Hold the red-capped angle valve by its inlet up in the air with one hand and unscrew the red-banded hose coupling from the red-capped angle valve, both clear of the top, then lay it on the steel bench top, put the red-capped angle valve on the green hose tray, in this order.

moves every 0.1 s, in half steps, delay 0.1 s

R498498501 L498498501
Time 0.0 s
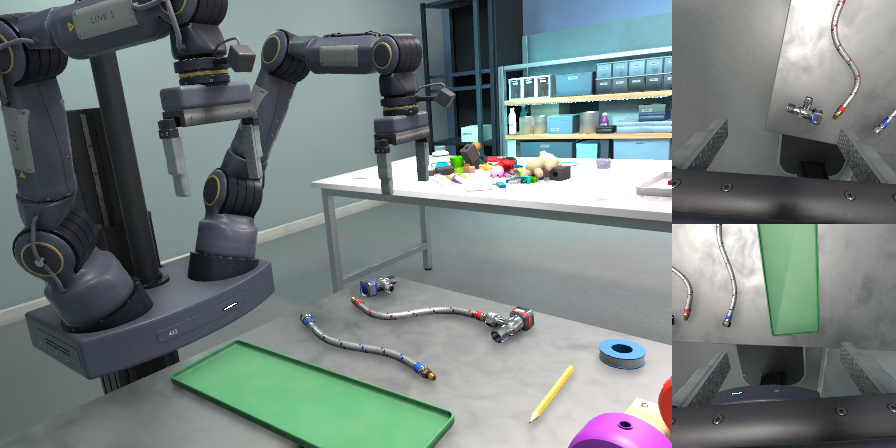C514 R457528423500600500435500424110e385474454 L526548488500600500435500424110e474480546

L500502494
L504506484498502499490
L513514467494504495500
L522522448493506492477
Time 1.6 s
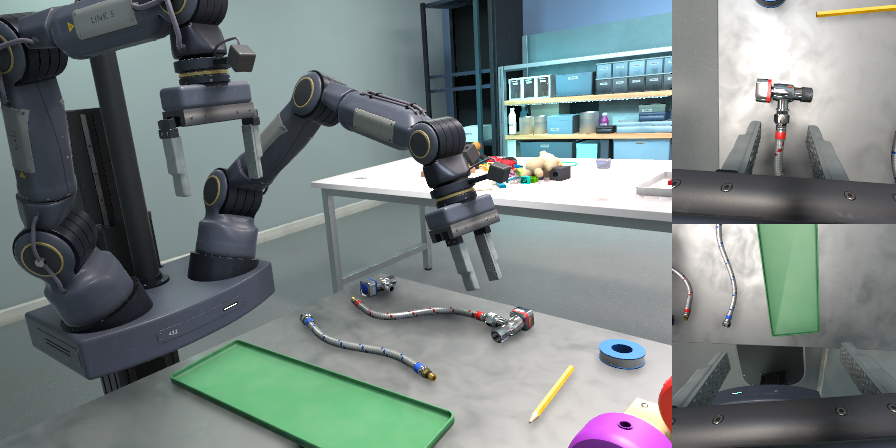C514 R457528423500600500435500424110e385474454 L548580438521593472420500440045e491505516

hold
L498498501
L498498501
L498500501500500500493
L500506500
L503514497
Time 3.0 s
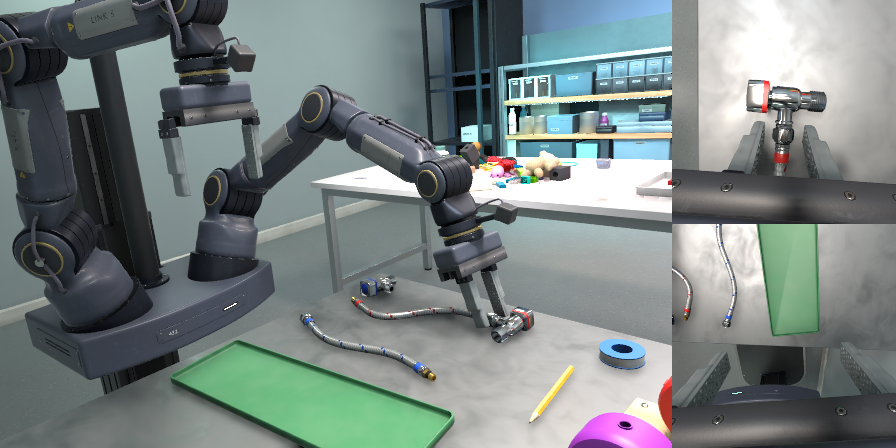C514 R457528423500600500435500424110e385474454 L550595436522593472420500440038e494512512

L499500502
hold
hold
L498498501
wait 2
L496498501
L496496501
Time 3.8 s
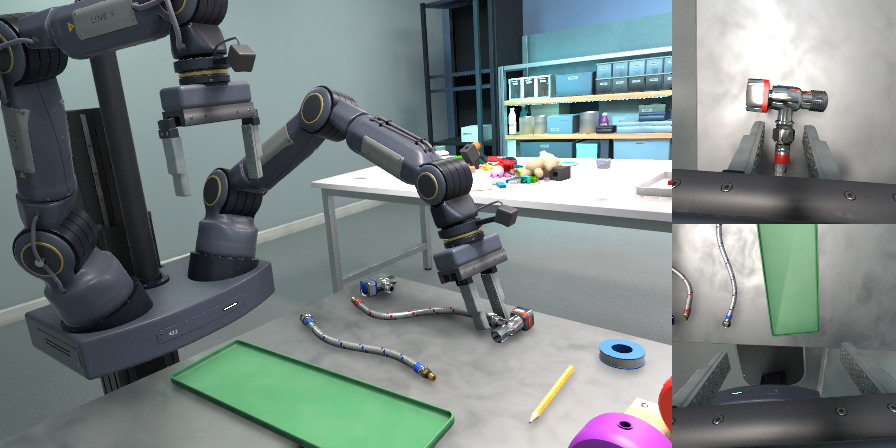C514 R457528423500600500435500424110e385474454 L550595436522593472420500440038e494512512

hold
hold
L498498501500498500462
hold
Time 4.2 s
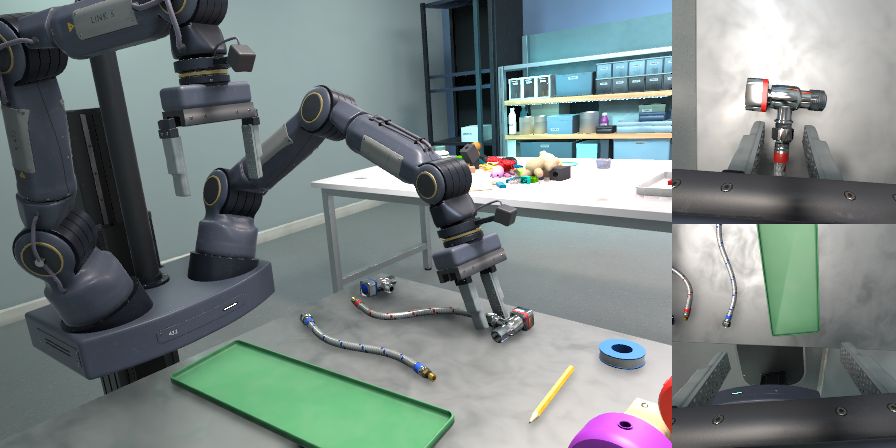C514 R457528423500600500435500424110e385474454 L549595436522593472420500439038e493511512

L498498501500500500500
hold
hold
hold
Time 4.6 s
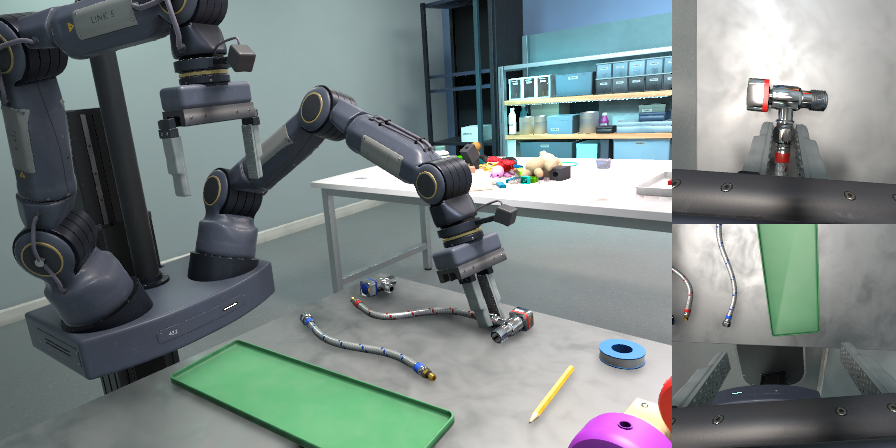C514 R457528423500600500435500424110e385474454 L549595436522593472420500439021e493512512

hold
L499496502
R501500502499498498495 L499494502
R505498503500494492500 L497478503
R513496502501490483485 L493456506
R521492502502482472500 L486430508498500501500
R530492504503476462490 L481410512497500503500
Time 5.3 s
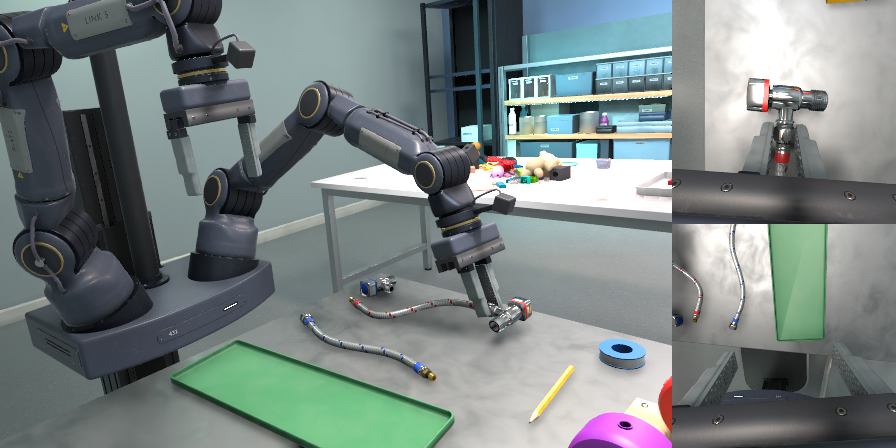C514 R460528423511599501442508419095e381473453 L548587437521593471420500439021e492507515

R537490504503470453500 L474396512491500511500
R539488505505468451490 L468396511485500521500
R539486505505468451500 L462400511476500532500
R540486507505470453490 L457406510470500540500
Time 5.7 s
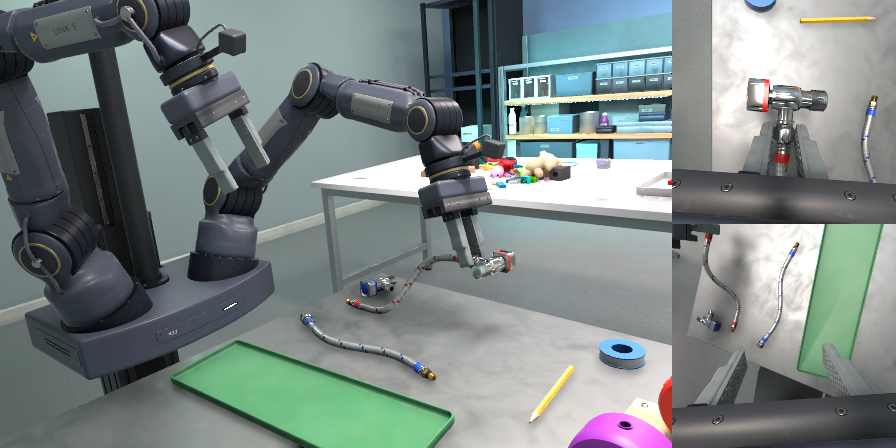C514 R468526424542590510466526409075e372473451 L542566439509592462422483440021e490499524

R538486510505468451500 L453410511465496545500
R537486512505468451491 L447412511463494546500
R535486513505470453500 L445420510463494544500
R533484513505470453490 L443422510463492544500
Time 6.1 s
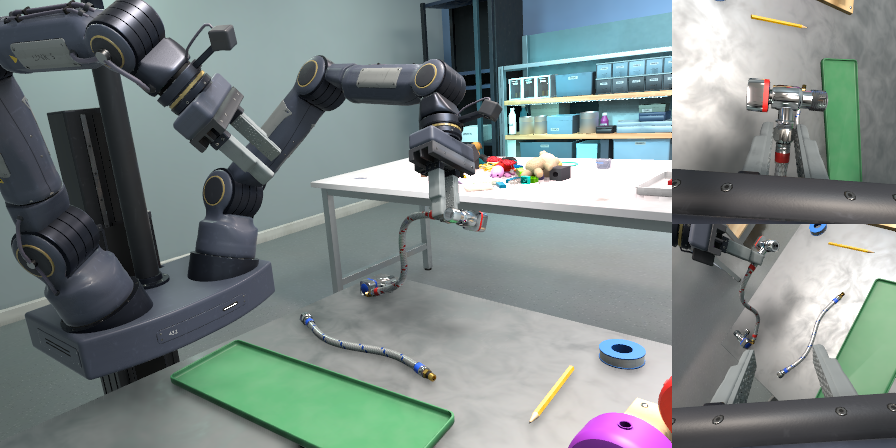C514 R476523426566571525498535406056e368474448 L532548441483578440435445447021e492496538

R531484514505470451500 L441428511463492544500
R530484516503470451490 L439432511462492542500
R531484520503468451500 L437438514460490543500
R529482521505468453496 L436444516460490543500
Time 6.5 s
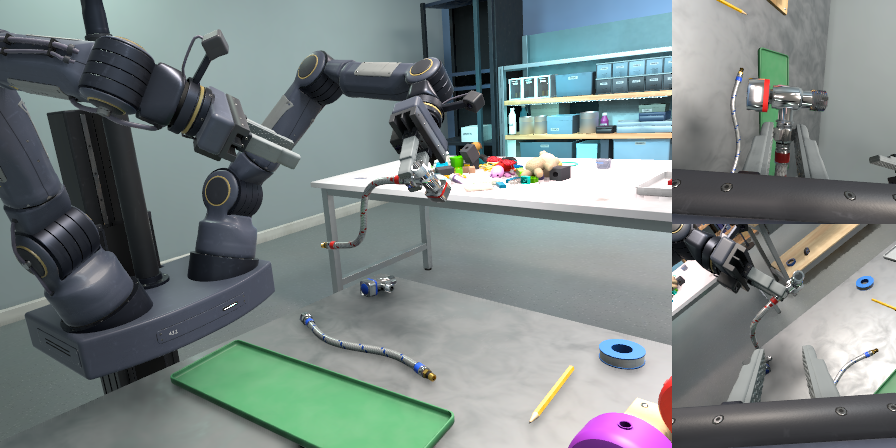C514 R483520429579545543531532410036e371476442 L519534444467551421460416463021e491493552

R526484524505468453500 L435448519460492541500e496502572
R524484526505470451500 L433452519460492541500
R523484529505470451500 L433460521461492536500
R520484527503470453500 L434468523467492530500
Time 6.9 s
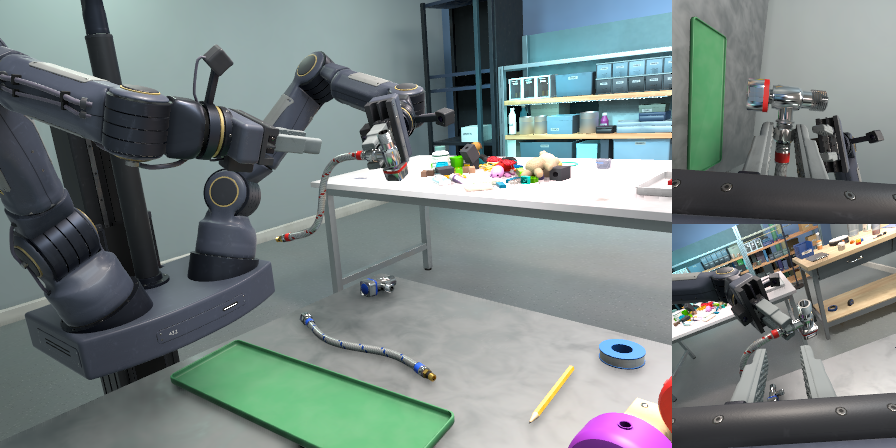C514 R489517434577516562559519421032e378482432 L506525448463517409488402487021e490493567

R518486526504472457500 L438478522475494522500
R514488525504476463500 L445486520483498513500
R510492520502482472500 L457492517492500507500
R504494513501490483500 L472494510497500503500
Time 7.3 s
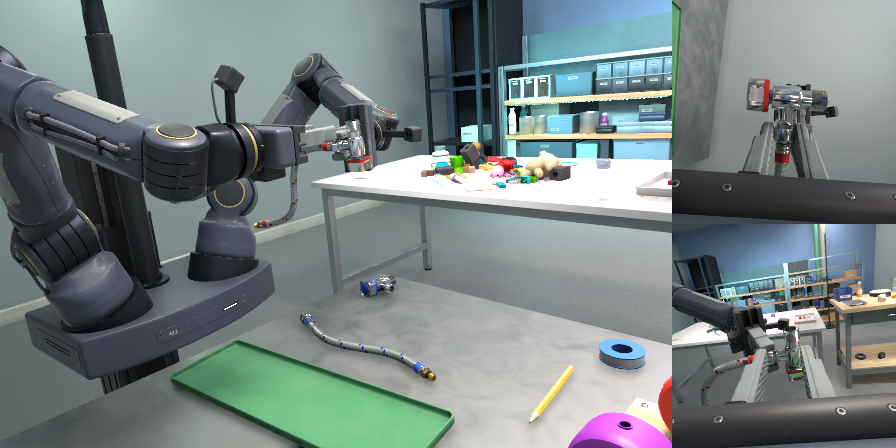C514 R493515439567495574574503433032e386489425 L495522452465501406499400500021e487492574

R500496508501494489500 L483496505
hold
hold
hold
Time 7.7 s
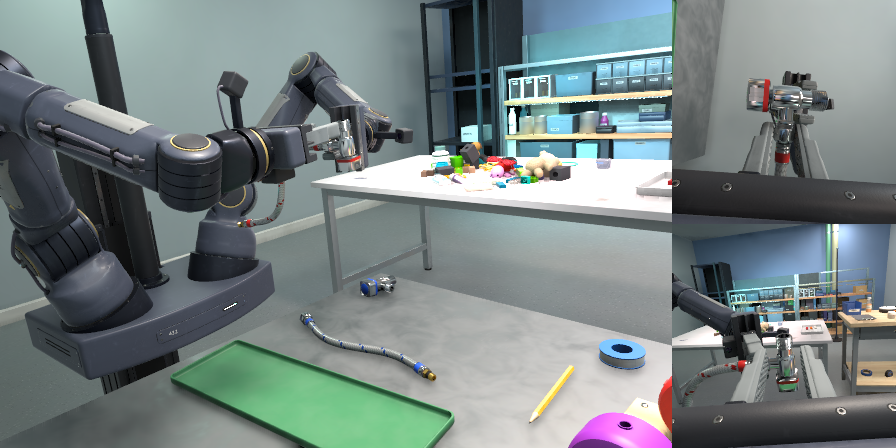C514 R493515440565492576576500435032e388491424 L493522452465500406500400500021e486492575

hold
hold
hold
R497498503
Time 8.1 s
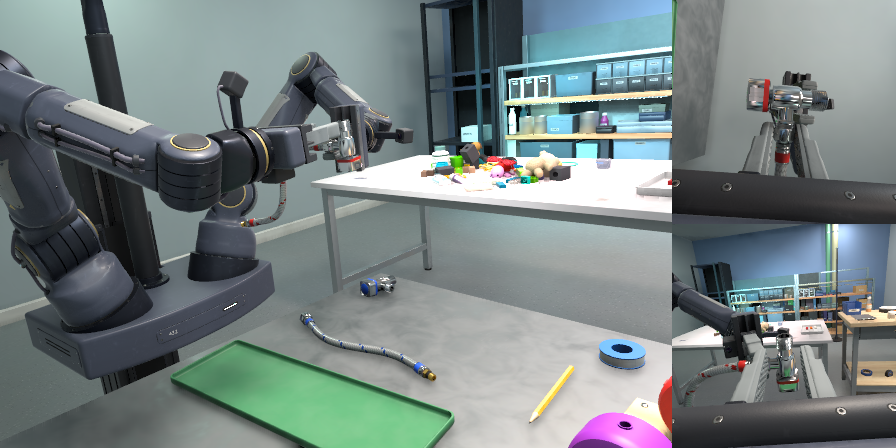C514 R493515440565492576576500435032e388491424 L493522452465500406500400500021e486492575

hold
hold
R496498501 L499498502
hold
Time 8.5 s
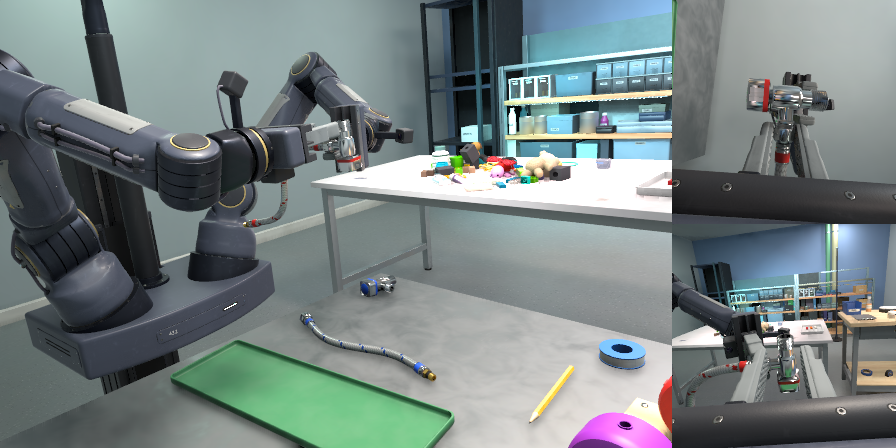C514 R493515440565492576576500435032e388490424 L493522452465500406500400500021e486492575

hold
R498498501
hold
hold
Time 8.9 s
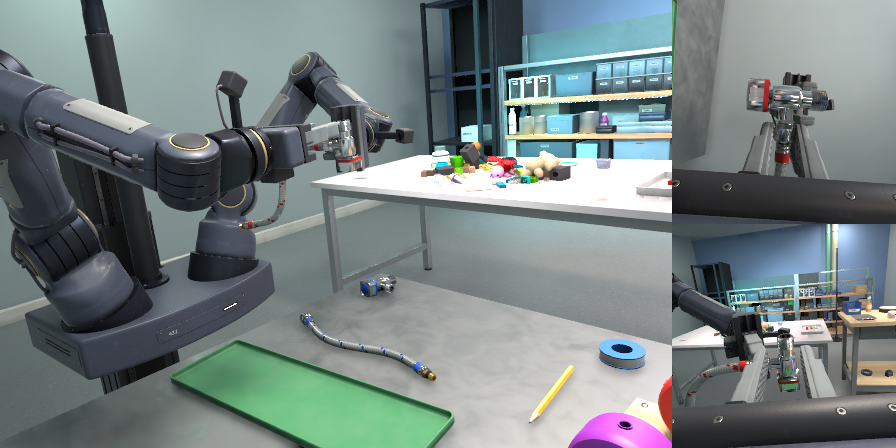C514 R493514440565492576576500435032e387490424 L493522452465500406500400500021e486492575

hold
hold
hold
hold
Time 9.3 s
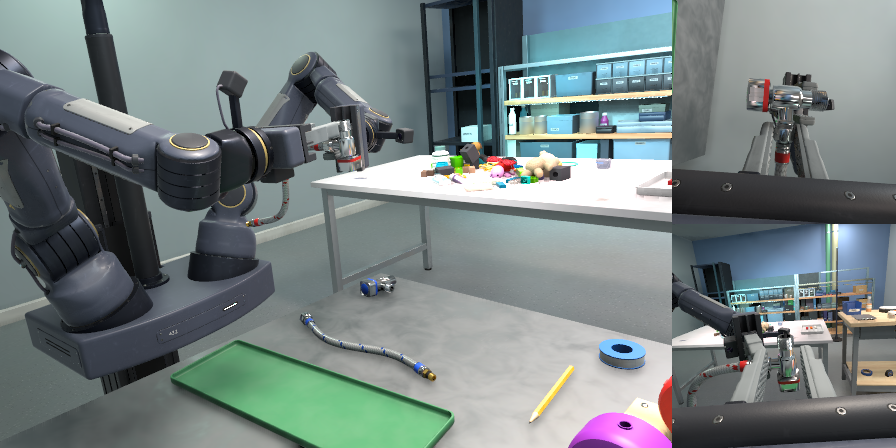C514 R493514440565492576576500435032e388490424 L493522452465500406500400500021e486492575

hold
hold
hold
hold
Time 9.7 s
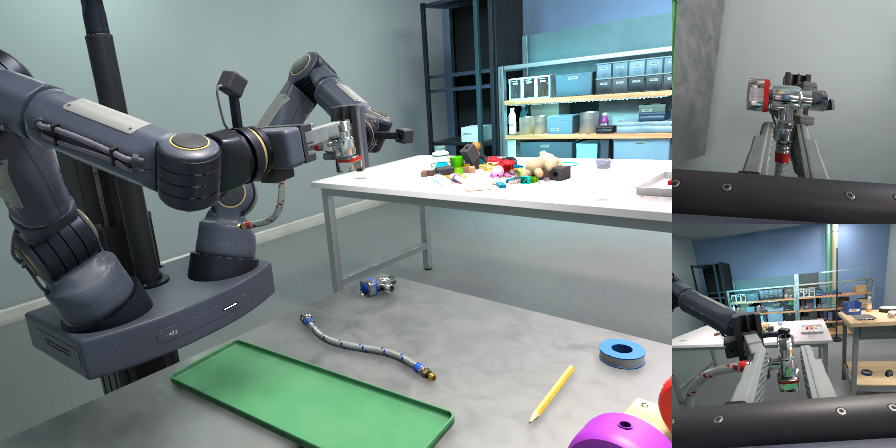C514 R493514440565492576576500435032e388490424 L493522452465500406500400500021e486492575

hold
hold
hold
hold
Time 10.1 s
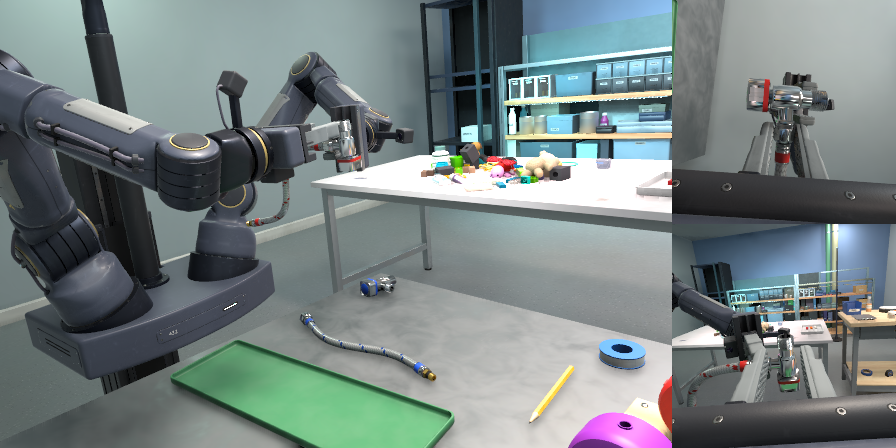C514 R493514440565492576576500435032e388490424 L493522452465500406500400500021e486492575

hold
hold
hold
hold
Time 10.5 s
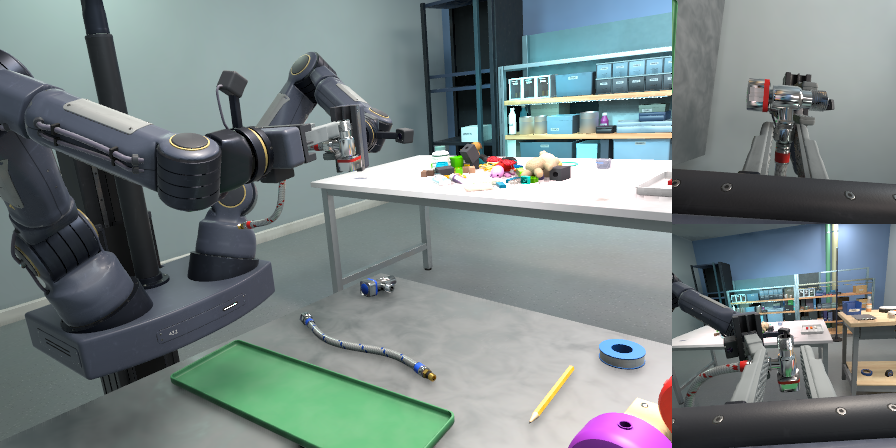C514 R493514440565492576576500435032e388490424 L493522452465500406500400500021e486492575

hold
hold
hold
hold
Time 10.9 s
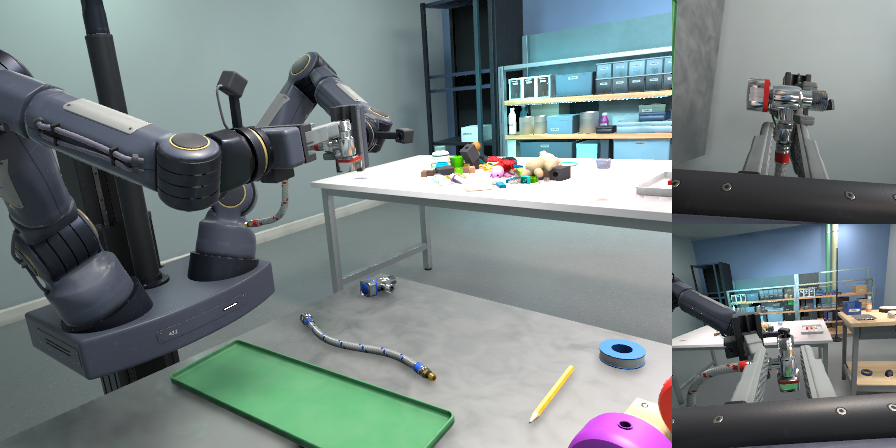C514 R493514440565492576576500435032e388490424 L493522452465500406500400500021e486492575

hold
hold
hold
R504498507
